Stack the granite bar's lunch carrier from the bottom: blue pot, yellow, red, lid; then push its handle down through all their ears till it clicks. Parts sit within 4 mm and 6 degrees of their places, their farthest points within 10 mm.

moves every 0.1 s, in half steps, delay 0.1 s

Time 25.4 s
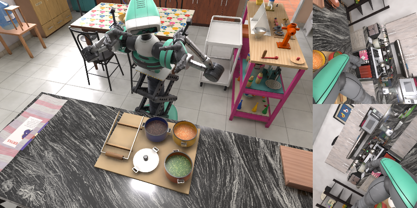C546 R452612466565488425425498434096t515488623i521606624m504606625r487607622l472604602e382676540 L511620434429488430439461569096t515512623i521394624m504394625r487393622l472396602e582680487

hold
B502504503
B506514511
R502500498 L502500498 B513529523
B518543534
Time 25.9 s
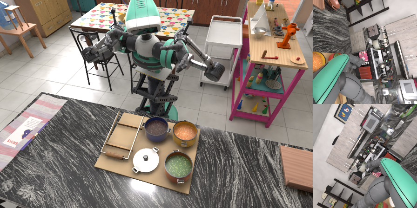C546 R456611462567487427427498432096t515488623i521606624m504606625r487607622l472604602e386675533 L516619432432487428436462567096t515512623i521394624m504394625r487393622l472396602e588680485

B522553541
B523558545
B524557545
B521552541
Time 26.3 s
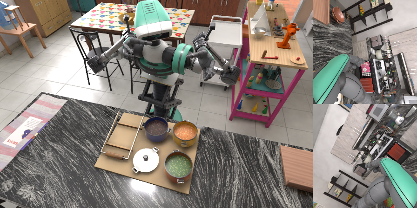C546 R486612437576488436435499424096t515488623i521606624m504606625r487607622l472604602e405676501 L549620414441488420429461559096t515512623i521394624m504394625r487393622l472396602e612680478

B518542533
B512530523
B507514512
hold
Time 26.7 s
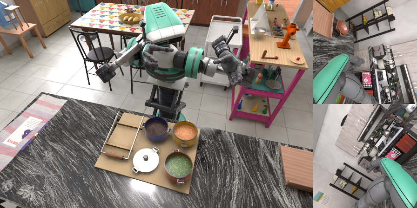C546 R505612425580488441441498419096t515488623i521606624m504606625r487607622l472604602e419676484 L569621407446488416425461554096t515512623i521394624m504394625r487393622l472396602e626680475

hold
hold
hold
hold
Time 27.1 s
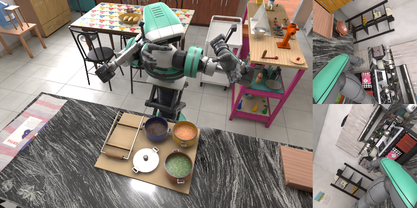C546 R502612427580487441441498419096t515488623i521606624m504606625r487607622l472604602e418676484 L566619409446488417425462554096t515512623i521394624m504394625r487393622l472396602e626680475

hold
hold
hold
hold
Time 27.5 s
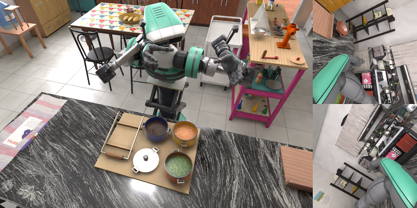C546 R503612426580488441441498419096t515488623i521606624m504606625r487607622l472604602e419676484 L567620408446488416425461554096t515512623i521394624m504394625r487393622l472396602e626680475

hold
Li500499500
Lt500505498i500493497m500497498r500499500
Lt500513493i500485492m500489494r500493496l500497498
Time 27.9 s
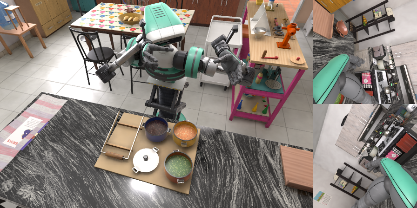C546 R503612426580488441441498419096t515488623i521606624m504606625r487607622l472604602e418676484 L567620408446488416425461554096t515513623i521393624m504393625r487393622l472396602e626680475

Lt500519488i500480487m500483489r500487492l499491494
Lt500518487i500482486m500484488r500485489l498483486
Lt499511490r500485488l498483484
Lt500505494i500495494m500492493
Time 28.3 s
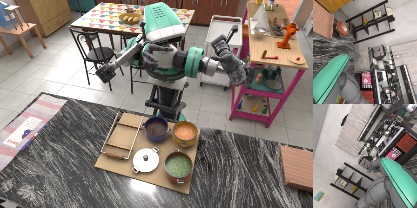C546 R503612426580488441441498419096t515488623i521606624m504606625r487607622l472604602e418676484 L567620408446488416425461554096t515534609i521372610m504375612r487376610l470380589e626680475

Lm500495496r500493494l499495494
hold
L496504500502500498500r500498499
L488514499505502492500
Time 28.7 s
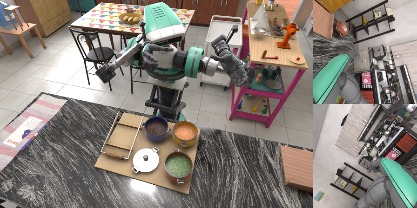C546 R503612426580488441441498419096t515488623i521606624m504606625r487607622l472604602e418676484 L567620408446488416425461554096t515536606i521371607m504370608r487369604l469375583e626680475

L478528496509506485500
L465544493514510479500
L457556491520512472500
L451562490522512468500
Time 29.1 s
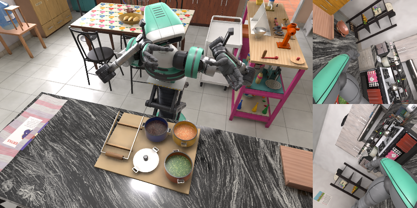C546 R503612426580488441441498419096t515488623i521606624m504606625r487607622l472604602e418676484 L561629407441503419423467555096t515536606i521371607m504370608r487369604l469375583e626679475

L449562488521512466500
L449562488521514466500
L449562488523514468500
L449564490523514468500
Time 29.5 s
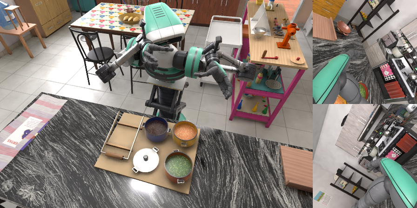C546 R503612426580488441441498419096t515488623i521606624m504606625r487607622l472604602e418676484 L550642405438529427422476557096t515536606i521371607m504370608r487369604l469375583e626671476

L451564490523512466500
L453564490521512466500
L455566490522514468500
L459568489522514468500
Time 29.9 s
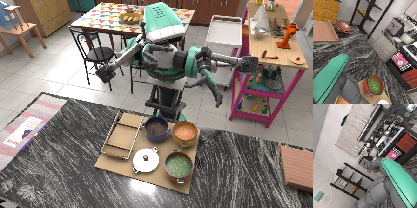C546 R503612426580488441441498419096t515488623i521606624m504606625r487607622l472604602e418675484 L541657403441553439422485561096t515536606i521371607m504370608r487369604l469375583e623658476

L463570489523514468500
L467570491521512466500e468446482
L469572492521512466500e466452479
L475574494522512468500e462454477
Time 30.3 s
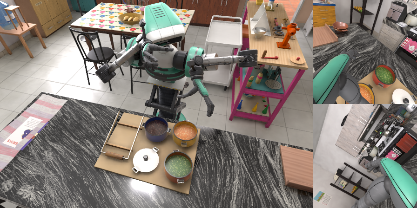C546 R503612426580488441441498419096t515488623i521606624m504606625r487607622l472604602e419676484 L534672402452574453426493567096t515536606i521371607m504370608r487369604l469375583e617647473

L479576494523514468500e460456477
L483578493522514468500e458462473
L488580495522512468500e455470469
L490576495520512470500
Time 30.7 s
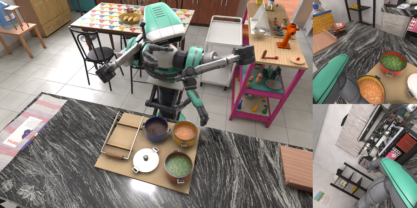C546 R503612426580488441441498419096t515488623i521606624m504606625r487607622l472604602e418675484 L532689402466589470431499572096t515536606i521371607m504370608r487369604l469375583e609639467

L494568496518510472500
L496552498514508479500
L498532500509506487500
L500514500
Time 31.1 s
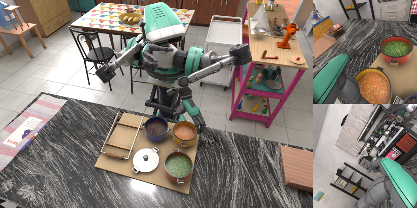C546 R503612426580488441441498419096t515488623i521606624m504606625r487607622l472604602e418675484 L531700401479596481436501576096t515536606i521371607m504370608r487369604l469375583e602636463

hold
L500498500500500500500
hold
L500500500
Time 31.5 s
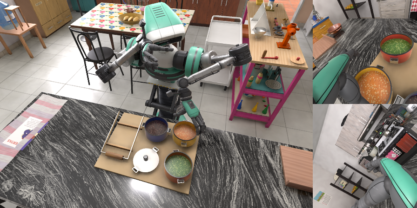C546 R503612426580488441441498419096t515488623i521606624m504606625r487607622l472604602e418675484 L531701401479596482436501577096t515536606i521371607m504370608r487369604l469375583e602636463

L500514502
L498532504502498500500
L498548504
L498556502
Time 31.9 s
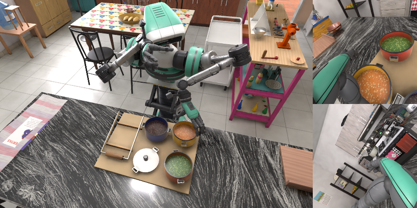C546 R503612426580488441441498419096t515488623i521606624m504606625r487607622l472604602e418675484 L531706402480596482435501576096t515536606i521371607m504370608r487369604l469375583e600636461

L500554502
L500544502
L500526502
hold
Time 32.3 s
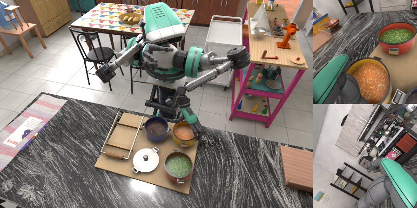C546 R503612426580488441441498419096t515488623i521606624m504606625r487607622l472604602e418675484 L531715402480596482435500576096t515536606i521371607m504370608r487369604l469375583e598638458

hold
Lt500499502i500501502m500501502r500502502l501502502
Lt500496505i500505504m500505504r500506505l502504505
Li500505505m500505505
Lt500496504i500506505m500505505r500506505l501503503
